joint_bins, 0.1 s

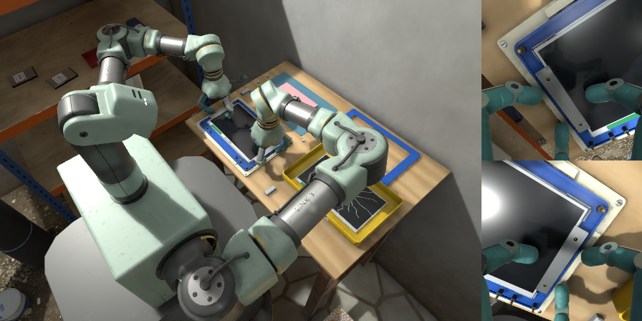R joints 97 2 -100 99 -113 91 -21, 413 87 833, 1 5 -100, -1 -100 -5, 51, tips 0 -37 133, 27 16 133, -28 16 133. L joints 93 67 -96 118 -120 101 -70, 412 329 833, 0 -6 -100, -1 -100 6, 52, tips 0 37 133, 28 -16 132, -28 -16 133. Torso joints 258. Base. Camera 32 -373 1644, 30 49 -82, 79 -61 -8

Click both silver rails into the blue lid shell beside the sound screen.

130 135 130 127 129 132 118 91 128 130 128 128 128 128 128 128 128 131 119 129 124 129 132 131 90 128 126 128 128 128 128 128 128 128 128 128 128 128
